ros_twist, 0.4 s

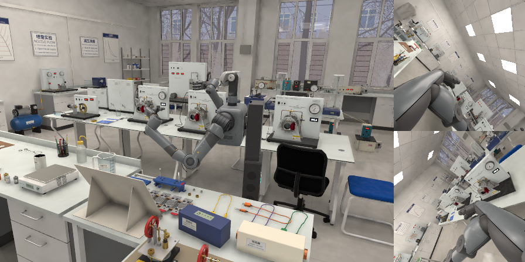R 465 -445 569, 99 10 -5, 8 -97 -25, 96, tips 17 -13 122, 29 106 123, 6 107 125, -18 107 121. L 580 63 448, -9 -99 13, -99 7 -14, 96, tips 17 13 122, 29 -106 123, 6 -107 125, -18 -107 121. Base. Camera -205 1787 780, 26 -93 -26, -96 -27 2

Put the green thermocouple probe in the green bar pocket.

right_twist: {linear: {x: 0.000, y: 0.000, z: 0.000}, angular: {x: 0.00, y: 0.00, z: 0.00}}
right_gripper: {position: 0.096}
right_thumb: {thumb_x: 0.000, thumb_y: 0.000, thumb_z: 0.000}
right_index: {index_x: 0.000, index_y: 0.000, index_z: 0.000}
right_middle: {middle_x: 0.000, middle_y: 0.000, middle_z: 0.000}
right_ring: {ring_x: 0.000, ring_y: 0.000, ring_z: 0.000}
left_twist: {linear: {x: 0.000, y: 0.000, z: 0.000}, angular: {x: 0.00, y: 0.00, z: 0.00}}
left_gripper: {position: 0.096}
left_thumb: {thumb_x: 0.000, thumb_y: 0.000, thumb_z: 0.000}
left_index: {index_x: 0.000, index_y: 0.000, index_z: 0.000}
left_middle: {middle_x: 0.000, middle_y: 0.000, middle_z: 0.000}
left_ring: {ring_x: 0.000, ring_y: 0.000, ring_z: 0.000}
cmd_vel: {linear: {x: 0.003, y: 0.000}, angular: {z: 0.084}}
